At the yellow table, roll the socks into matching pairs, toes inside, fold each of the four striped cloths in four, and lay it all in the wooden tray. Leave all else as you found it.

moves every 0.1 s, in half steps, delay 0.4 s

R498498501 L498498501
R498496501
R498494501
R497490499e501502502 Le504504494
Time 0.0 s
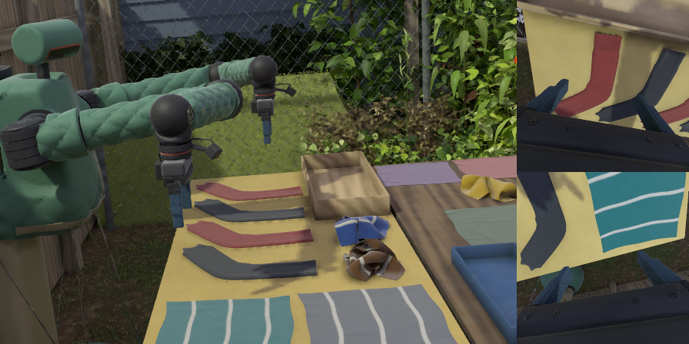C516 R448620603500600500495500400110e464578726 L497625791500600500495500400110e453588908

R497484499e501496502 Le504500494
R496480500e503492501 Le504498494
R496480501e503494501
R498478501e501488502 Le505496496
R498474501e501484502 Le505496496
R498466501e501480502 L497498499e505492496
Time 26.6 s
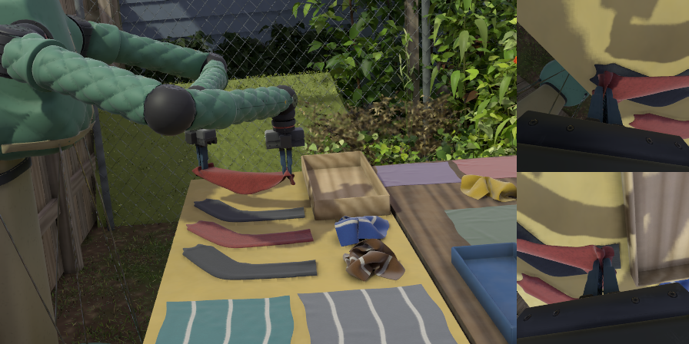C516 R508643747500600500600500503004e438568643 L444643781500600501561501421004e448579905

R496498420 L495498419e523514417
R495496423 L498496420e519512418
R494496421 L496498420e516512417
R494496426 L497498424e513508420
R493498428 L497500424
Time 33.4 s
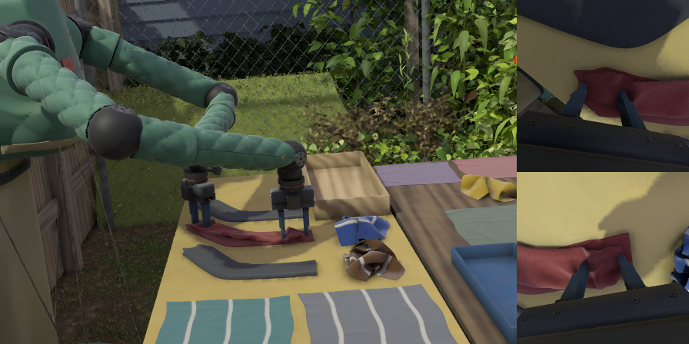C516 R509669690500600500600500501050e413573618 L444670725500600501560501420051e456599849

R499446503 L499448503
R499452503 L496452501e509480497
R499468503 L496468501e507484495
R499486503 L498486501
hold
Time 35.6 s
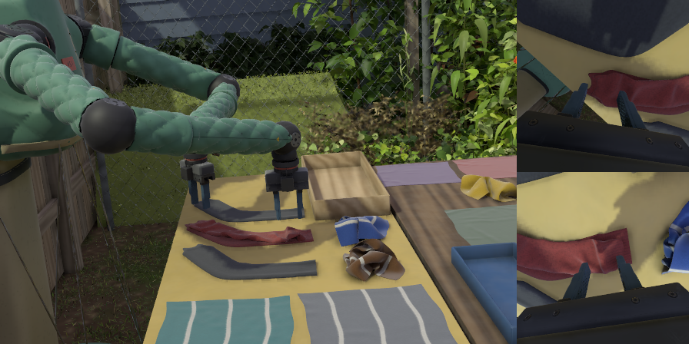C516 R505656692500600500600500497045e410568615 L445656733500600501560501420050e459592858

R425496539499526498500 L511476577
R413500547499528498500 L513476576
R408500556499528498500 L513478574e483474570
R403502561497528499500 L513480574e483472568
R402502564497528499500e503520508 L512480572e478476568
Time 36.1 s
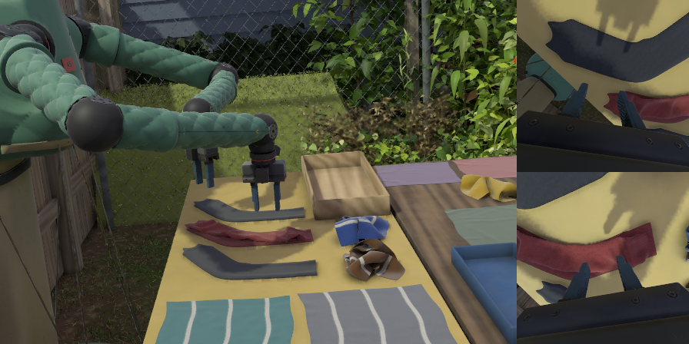C516 R491652697501600499598499481045e404567610 L447647753500600500560501420050e457585878

R403502566499528498500e506524511 L513482574e474478569
R410502563499528498500e507528512 L512482572e474478567
R414506562499530498500e511534517 L513486574e469478567
R425506556499530498500 L513488576e466478568
R435508548499528498500 L513490576
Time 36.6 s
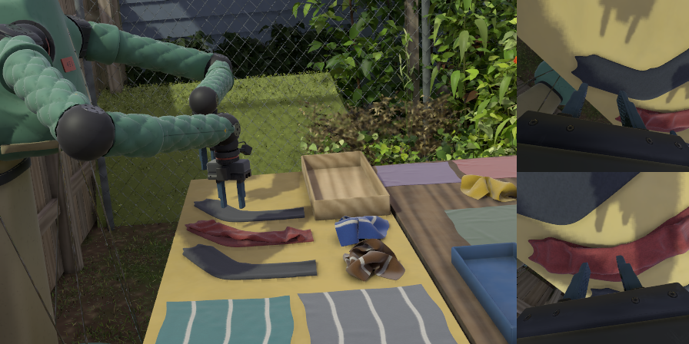C516 R466653711503600497590496456045e399571608 L451642773500600501560501420050e452579898

R450508538499526498500 L513492581
R467514527497524499500 L511496581
R481536518497514499500 L510498586
R487560511497506499500 L510498586e449476570
R493558505 L509498569e461476551
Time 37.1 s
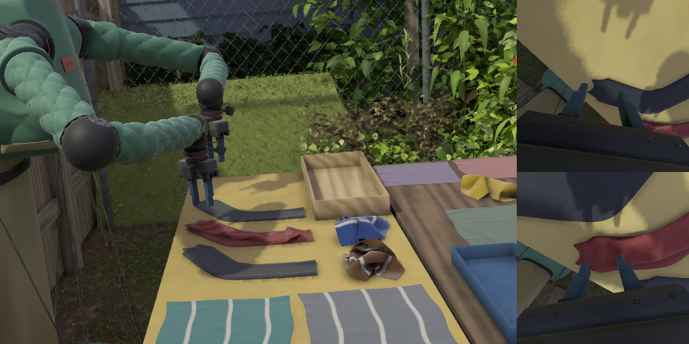C516 R445654726504600496575494434045e400578612 L455638792500600501560501420050e442572917

R495546504499500498500 L506498551
R498524501 L501498525
hold
hold
hold
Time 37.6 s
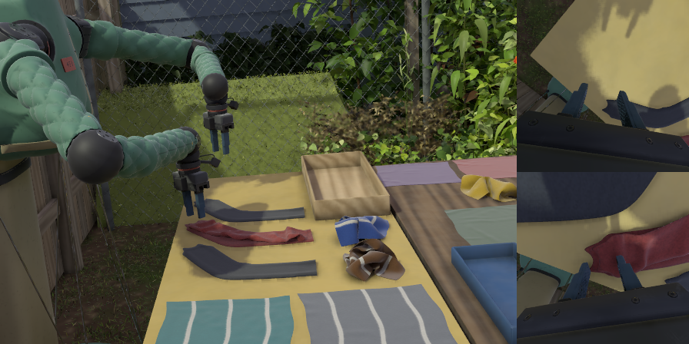C516 R440665730505600493567492426045e401587616 L458638813500600501560501420050e429567934

hold
hold
R499498498 L497496499
hold
L499498498
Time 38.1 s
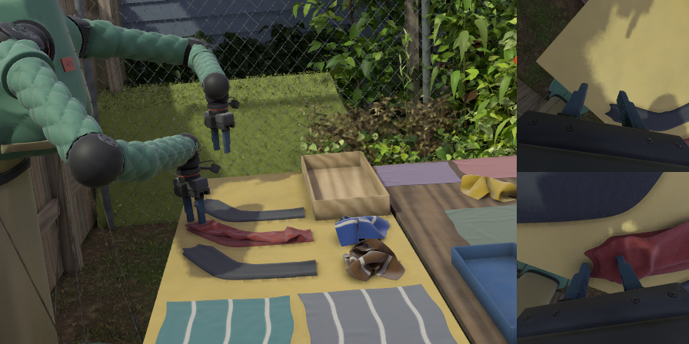C516 R440669730506600493567491426045e401588616 L458638817500600501560501420050e427566937

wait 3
R497500499
R497502499
R497504499
R498502501
R498502501
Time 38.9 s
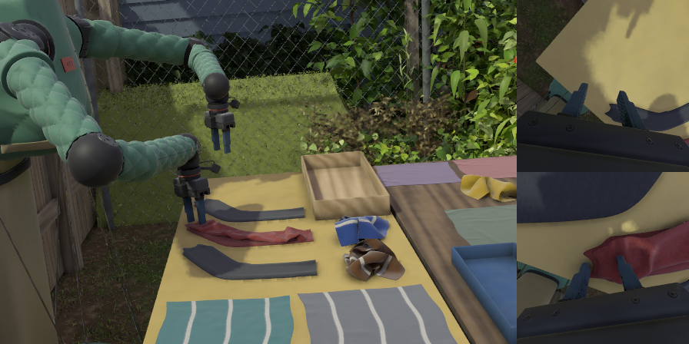C516 R441669730506600493567491426045e401588616 L458638816500600501560501420050e427566937

R498502501
R498504501
hold
hold
R501504497499500498460
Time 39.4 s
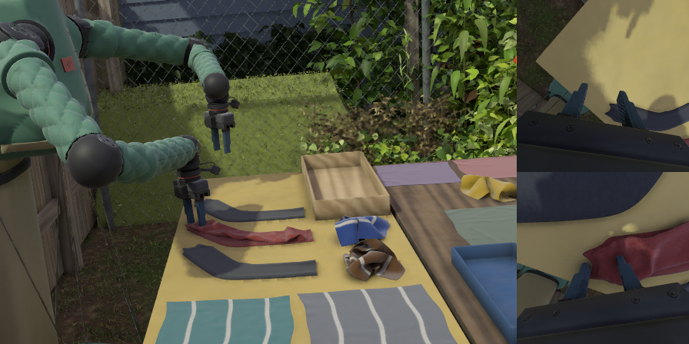C516 R440670730506600493567491426045e400588616 L458638816500600501560501420050e427566937

R502502495497500497460
R505502492493500494460
R505502492493500494471
R504502492495500493500
R505502492495500493500
R505502492494500496500
R505500492494500496500
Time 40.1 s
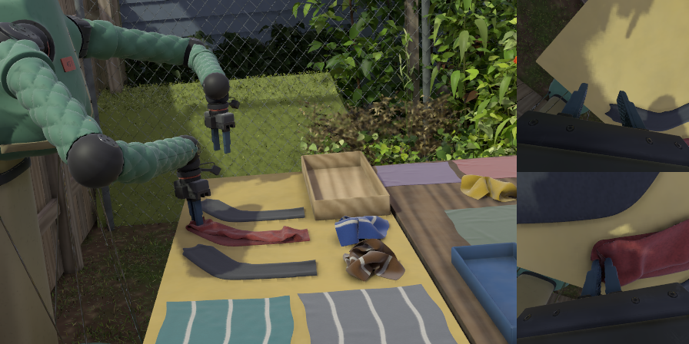C516 R441670729508599491567488427005e401589616 L458638816500600501560501420050e427566937

R504500492496500495500
R502502495
hold
hold
hold
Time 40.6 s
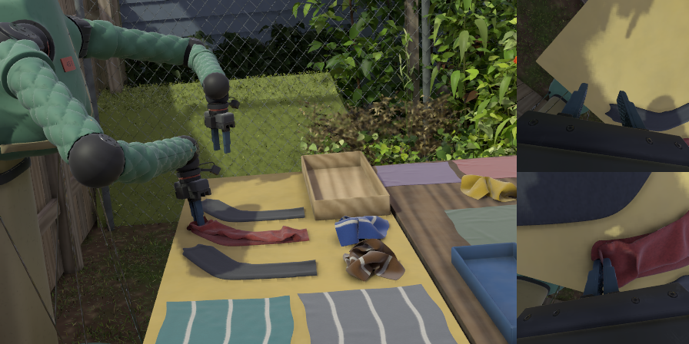C516 R443670727513598486566481427004e401589617 L458638816500600501560501420050e427566937

hold
R498496501504500505500
R498490501510500511500
R496484501519500516500
R496478500523500521500
R496476501525500523500
R498476501525500521500
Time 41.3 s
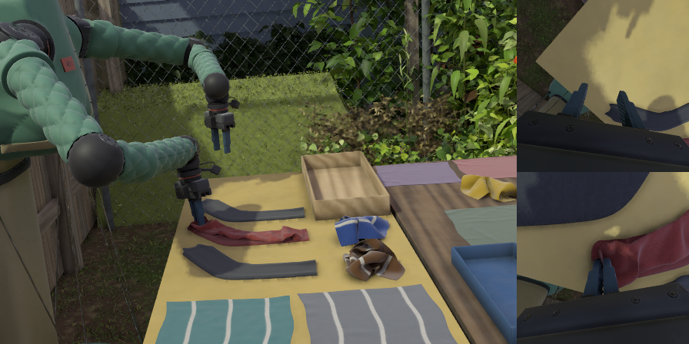C516 R443669727511599488566484427004e401588616 L458638816500600501560501420050e427566937

R497480503521500518500
R499484503515500512500
R499490503507502506500
R498496501
R498498501501500502500
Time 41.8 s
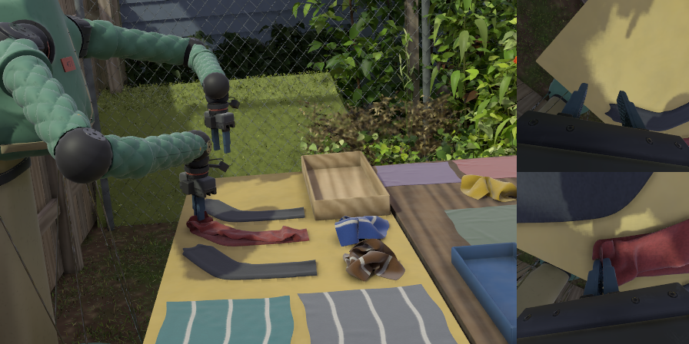C516 R443664727493599508567511426004e396584611 L458638816500600501560501420050e427566937

hold
hold
hold
hold
R496500501
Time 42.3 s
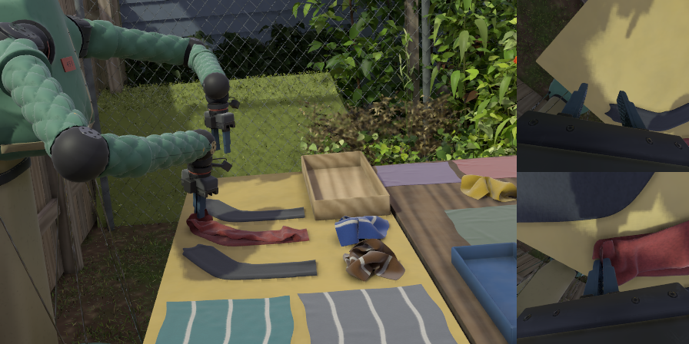C516 R443663727488598513566517427004e395583610 L458638816500600501560501420050e427566937

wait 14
R498496501506500504500
R499496498512500508500
R502496495518500515500
R506496493522500520500
R508494493523500521500
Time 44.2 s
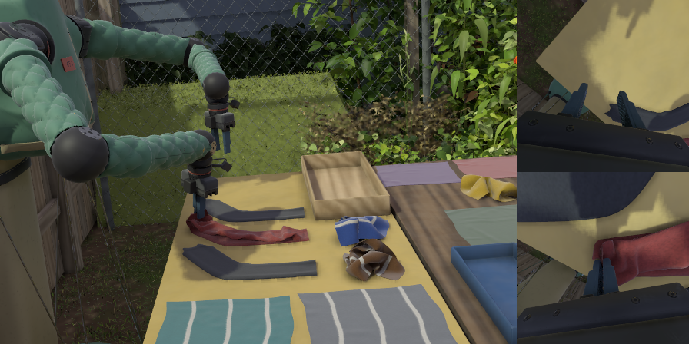C516 R443663727488598513566517427004e395583610 L458638816500600501560501420050e427566937

R508496493523500521500
R506496493525500521500
R506498493525500521500
R505502492525500521500
R507504491525500521500e503514508
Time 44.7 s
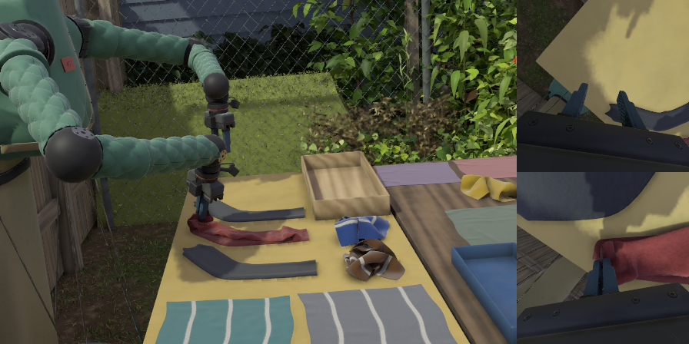C516 R444663726476594526563535430004e392582608 L458638816500600501560501420050e427566937

R508508488525500521500
R509512490523500521500
R506512493519500516500
R502506495513500512500
R501502497
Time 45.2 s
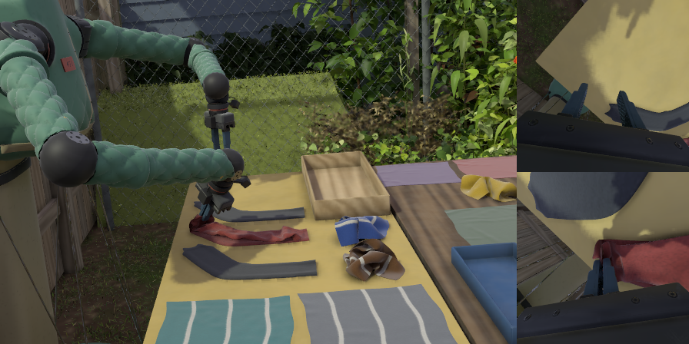C516 R446663724458578546552562442004e389584607 L458638816500600501560501420050e427566937

hold
hold
hold
R500490496500500500532
R505484492499500498500
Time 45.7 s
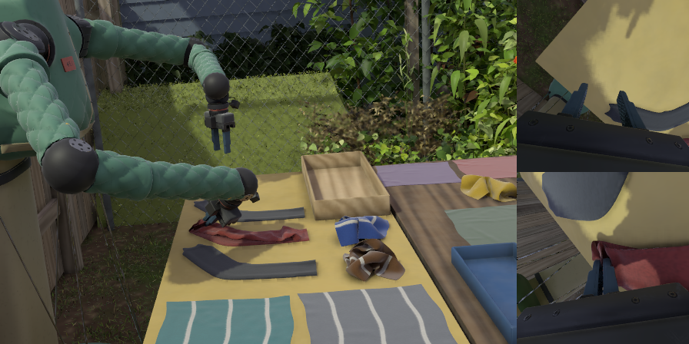C516 R448666722448564556543576452004e389588609 L458638816500600501560501420050e427566937

R515478482493500494500
R521478475490500491500
R516478481484500487500
R505478492481500484500
R502472499478500480500
R498472501475500479500
